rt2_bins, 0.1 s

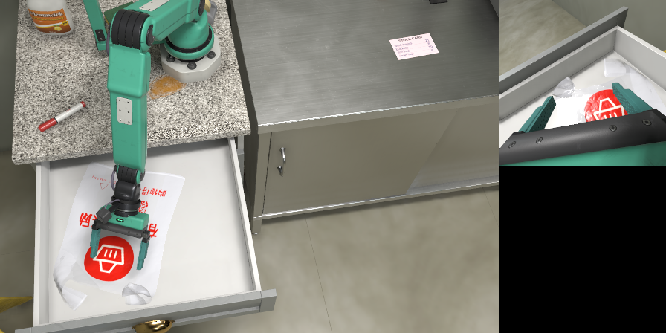R 550 -244 102, 68 -30 -67, -40 -92 1, 107. Camera 1026 -29 1374, -47 10 -88, 16 99 2

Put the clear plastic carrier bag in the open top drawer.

0 123 130 146 128 128 128 0
